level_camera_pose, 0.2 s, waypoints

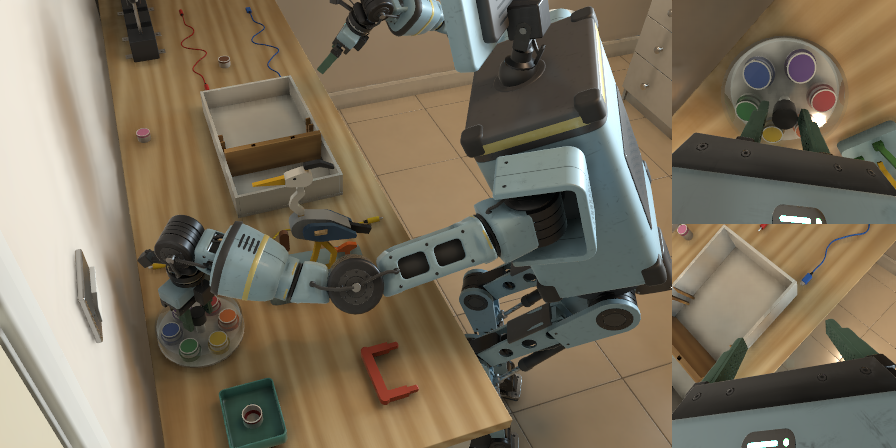R -19 908 1552, -55 82 18, 31 0 95, 110. L -272 1024 788, -1 100 0, 56 0 83, 42. Base. Camera 1079, 0 70 71, 100 0 0
R495727638445582518531500595110 L432756447499600500556500583042 B500500500

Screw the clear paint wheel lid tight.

L432756447500600500553500584002
